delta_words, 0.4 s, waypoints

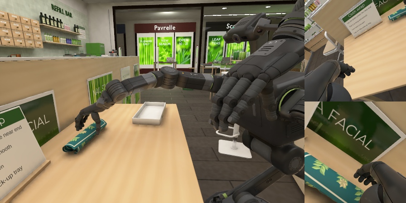R -284 308 674, -17 98 3, -97 -17 16, 72, tips 15 4 125, 21 92 125, 4 90 126, -12 90 122, -28 92 108. L 169 112 291, 0 100 0, 98 0 19, 96, tips 15 12 123, 21 -106 124, 4 -106 125, -13 -107 122, -28 -104 102. Base. Camera 350, 0 26 96, 100 1 0

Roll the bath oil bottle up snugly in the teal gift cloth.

R right 1 down 20 tipaway 0 close 7t500509499i500495500m500498500r500499500l500498500 L right 0 B500500500
